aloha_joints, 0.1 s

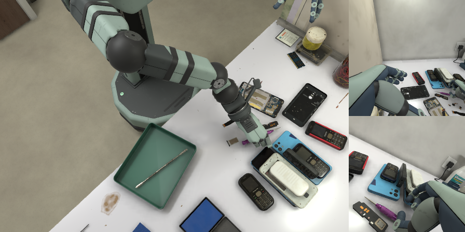R joints 100 15 52 77 33 31 -1, 680 -91 22, 32 27 -91, 90 -39 21, 12, tips 14 22 91, 15 57 92, 5 37 62, -9 34 56. L joints 141 59 47 121 29 7 4, 532 155 239, 19 -73 -66, -97 -26 1, 81, tips 13 10 103, 18 -89 104, 3 -89 105, -11 -90 102. Torso joints 623. Camera 725 -434 803, -34 25 -91, 70 71 -7
[2.453, 1.035, 0.828, 2.112, 0.507, 0.127, 0.067, 1.00, 0.013, 0.010, 0.103, 0.018, -0.089, 0.104, 0.003, -0.089, 0.105, -0.011, -0.090, 0.102, 1.745, 0.267, 0.909, 1.342, 0.584, 0.545, -0.025, 0.15, 0.014, 0.022, 0.091, 0.015, 0.057, 0.092, 0.005, 0.037, 0.062, -0.009, 0.034, 0.056, 0.623]

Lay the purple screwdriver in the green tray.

[2.453, 1.035, 0.828, 2.112, 0.507, 0.128, 0.067, 1.00, 0.013, 0.010, 0.103, 0.018, -0.089, 0.104, 0.003, -0.089, 0.105, -0.011, -0.090, 0.102, 1.745, 0.269, 0.907, 1.346, 0.582, 0.548, -0.025, 0.15, 0.014, 0.022, 0.091, 0.015, 0.057, 0.092, 0.005, 0.036, 0.062, -0.009, 0.034, 0.056, 0.623]
